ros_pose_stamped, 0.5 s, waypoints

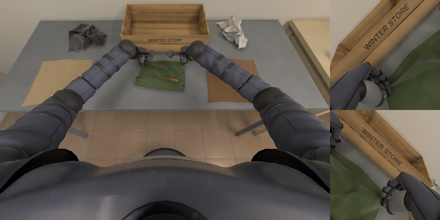R 643 -100 44, 8 0 -100, 99 10 8, 0, tips 16 44 122, 21 55 125, 4 52 124, -13 50 121, -27 52 109. L 667 124 13, 2 0 -100, -98 18 -2, 0, tips 16 -42 122, 21 -56 124, 4 -56 124, -13 -54 121, -28 -56 109. Base. Head 0 66. Camera 110 0 597, 41 0 -91, 0 -100 0
right_pose: {position: {x: 0.6432, y: -0.0996, z: 0.0444}, orientation: {x: 0.672, y: 0.740, z: 0.025, w: 0.029}}
right_gripper: {position: 0.0000}
right_thumb: {thumb_x: 0.0156, thumb_y: 0.0437, thumb_z: 0.1224}
right_index: {index_x: 0.0211, index_y: 0.0554, index_z: 0.1249}
right_middle: {middle_x: 0.0040, middle_y: 0.0522, middle_z: 0.1238}
right_ring: {ring_x: -0.0126, ring_y: 0.0502, ring_z: 0.1214}
right_little: {little_x: -0.0275, little_y: 0.0523, little_z: 0.1092}
left_pose: {position: {x: 0.6672, y: 0.1243, z: 0.0135}, orientation: {x: -0.639, y: 0.769, z: -0.007, w: 0.005}}
left_gripper: {position: 0.0000}
left_thumb: {thumb_x: 0.0159, thumb_y: -0.0421, thumb_z: 0.1216}
left_index: {index_x: 0.0213, index_y: -0.0561, index_z: 0.1238}
left_middle: {middle_x: 0.0042, middle_y: -0.0558, middle_z: 0.1240}
left_ring: {ring_x: -0.0126, ring_y: -0.0536, ring_z: 0.1215}
left_little: {little_x: -0.0279, little_y: -0.0558, little_z: 0.1092}
base: {forward: 0.0000, left: 0.0000, turn_left: 0.000}
head: {pan: 0.001, tilt: 1.150}

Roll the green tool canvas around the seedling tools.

right_pose: {position: {x: 0.6398, y: -0.0987, z: 0.0469}, orientation: {x: 0.671, y: 0.739, z: 0.039, w: 0.045}}
right_thumb: {thumb_x: 0.0165, thumb_y: 0.0491, thumb_z: 0.1204}
right_index: {index_x: 0.0206, index_y: 0.0501, index_z: 0.1229}
right_middle: {middle_x: 0.0040, middle_y: 0.0520, middle_z: 0.1237}
right_ring: {ring_x: -0.0126, ring_y: 0.0508, ring_z: 0.1214}
right_little: {little_x: -0.0278, little_y: 0.0517, little_z: 0.1092}
left_pose: {position: {x: 0.6579, y: 0.1275, z: 0.0312}, orientation: {x: -0.638, y: 0.769, z: -0.023, w: 0.025}}
left_thumb: {thumb_x: 0.0160, thumb_y: -0.0446, thumb_z: 0.1207}
left_index: {index_x: 0.0210, index_y: -0.0544, index_z: 0.1235}
left_middle: {middle_x: 0.0042, middle_y: -0.0553, middle_z: 0.1238}
left_ring: {ring_x: -0.0126, ring_y: -0.0534, ring_z: 0.1214}
left_little: {little_x: -0.0277, little_y: -0.0564, little_z: 0.1092}
base: {forward: -0.0001, left: 0.0000, turn_left: 0.000}
